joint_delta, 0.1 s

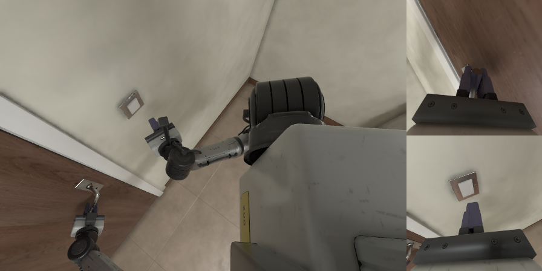R joints -15 17 -20 139 -65 -87 61, 346 -323 1216, 61 -77 -17, -78 -62 0, 0. L joints 33 -6 -25 39 74 -37 55, 619 -53 962, 42 -76 -50, 80 6 59, 16. Torso joints 620. Base. Camera 164 -59 1746, 3 -41 -91, -100 -7 0

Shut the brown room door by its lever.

R499501501500500500500500 L501501493503488502515484
